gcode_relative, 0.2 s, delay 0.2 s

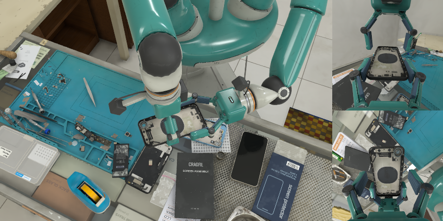R 520 -349 172, 0 -1 -100, -100 -1 0, 89. L 521 -296 154, 0 -100 0, -100 0 0, 75. Camera 849 -438 802, -49 14 -86, 33 94 -4

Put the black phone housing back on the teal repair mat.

T1 G91 G1 X-0.5 Y-0.1 Z-2.9
T2 G91 G1 X0.0 Y0.0 Z0.0 A0.0 B0.0 C0.0 S65.3
